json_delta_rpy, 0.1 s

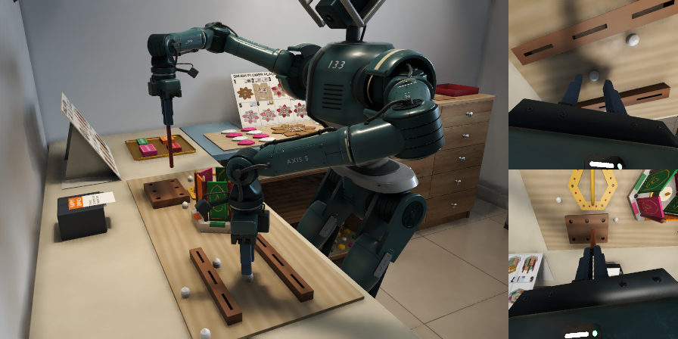R 507 -209 1033, 0 0 -100, -18 98 0, 5. L 475 284 833, -1 0 -100, -51 -86 0, 38. Base. Camera 754 944 1294, -39 -86 -34, -91 41 -1

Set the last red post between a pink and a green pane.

{"right": {"position": {"x": -9.8, "y": 14.7, "z": 5.3}, "rotation": {"roll": -0.3, "pitch": 0.2, "yaw": -4.0}, "grip": 0.00}}
